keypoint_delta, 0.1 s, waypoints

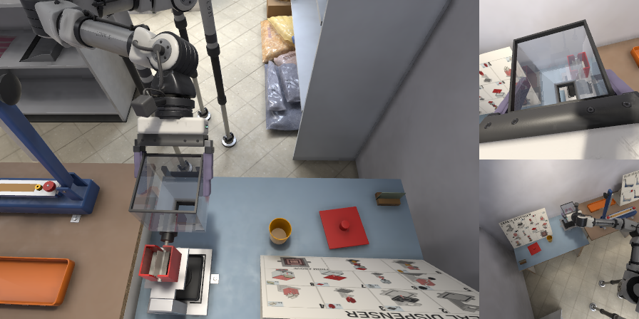R -135 440 209, -4 57 -82, -100 0 5, 104. Base. Camera 1525, -4 86 51, 100 5 0

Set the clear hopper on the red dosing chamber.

R478486497483497495503501506 B500500500
